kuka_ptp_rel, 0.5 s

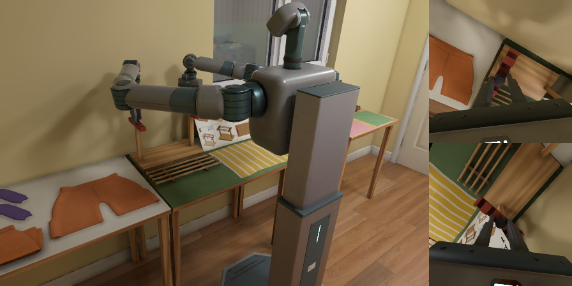R joints 83 2 -73 57 75 -100 113, 730 28 1041, 0 0 -100, 87 50 1, 36. L joints 86 40 -79 71 84 -96 -113, 731 348 1042, 0 0 -100, 59 -81 0, 36. Torso joints 777. Base. Camera -695 867 1622, 73 -52 -44, -57 -82 2

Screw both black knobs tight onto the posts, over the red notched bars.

R: PTP_REL {A1 1.36, A2 0.42, A3 -2.96, A4 0.12, A5 2.89, A6 1.65, A7 -59.12}
L: PTP_REL {A1 -0.45, A2 -0.07, A3 0.98, A4 0.08, A5 -0.61, A6 -0.52, A7 59.92}
SET_torso({t1 -1.1})
